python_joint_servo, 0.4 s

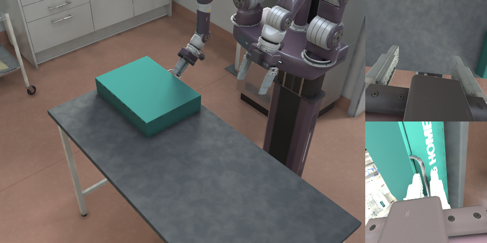R joints 87 48 82 50 92 47 -88, 236 -447 89, 74 0 -68, -68 1 -74, 17. L joints 0 -3 14 122 3 25 -5, 424 182 473, 38 -2 -93, -5 -100 0, 92. Torso joints 929. Base. Camera 1330 913 1317, -48 -58 -66, -77 64 0
right.servo_j([1.526, 0.835, 1.424, 0.867, 1.603, 0.827, -1.544])
right.gripper.move(0.017)
left.servo_j([-0.004, -0.047, 0.250, 2.121, 0.045, 0.429, -0.081])
left.gripper.move(0.092)
torso.move(0.929)
base.move(0.000, 0.000, 0.000)

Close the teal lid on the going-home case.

right.servo_j([1.601, 0.726, 1.445, 0.954, 1.533, 0.827, -1.541])
right.gripper.move(0.026)
